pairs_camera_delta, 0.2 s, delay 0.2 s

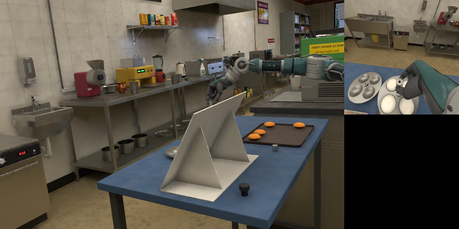R 185 -59 1453, -30 93 -20, -71 -8 70, 8, tips 15 30 124, 16 61 125, 7 45 62, -10 43 55, -22 42 51. Base. Camera 440, -9 -98 -20

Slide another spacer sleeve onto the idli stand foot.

position x=+1 y=+9 z=+2 grip=-8 thumb thumb_x=+1 thumb_y=+11 thumb_z=-3 index index_x=+2 index_y=-11 index_z=-4 middle middle_x=+0 middle_y=+0 middle_z=+0 ring ring_x=+0 ring_y=+0 ring_z=+0 little little_x=+1 little_y=-1 little_z=+0
